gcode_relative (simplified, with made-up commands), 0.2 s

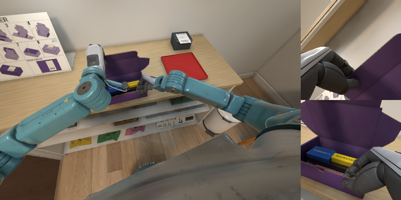R 498 -110 54, 8 57 -82, 99 -14 0, 0, tips 16 40 124, 23 53 125, 4 53 125. L 583 -1 226, 74 -10 -66, -66 8 -75, 0, tips 15 -42 123, 21 -54 126, 4 -54 126. Base. Camera 155 -27 529, 49 -21 -84, -39 -92 0

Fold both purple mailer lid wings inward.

T1 G91 G1 X0.0 Y0.0 Z0.0 A0.0 B0.0 C0.0 S0.3
T2 G91 G1 X-6.4 Y0.9 Z-6.8 A-1.0 B-7.6 C-0.1 S0.0
